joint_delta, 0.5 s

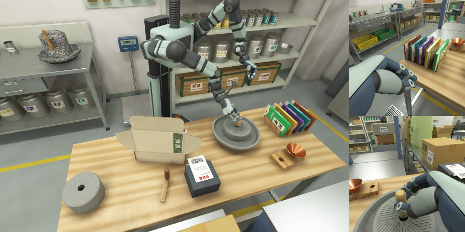R joints 112 18 48 95 52 45 63, 657 -146 148, 69 39 -61, 51 -86 3, 14, tips 13 25 104, 20 52 105, 5 52 105, -9 36 47. L joints 137 -4 -27 125 -48 34 27, 526 208 165, 34 -61 -72, -87 -48 0, 0, tips 13 -37 104, 20 -44 106, 5 -42 105, -8 -35 51. Torso joints 709. Base. Camera 871 -824 747, -51 52 -68, 71 71 0

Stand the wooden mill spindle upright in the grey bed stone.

R487496494494490509499486t500514496i499494498m500493497r500500500 Lt500496499i500502499m500502499r500500500 B500500500
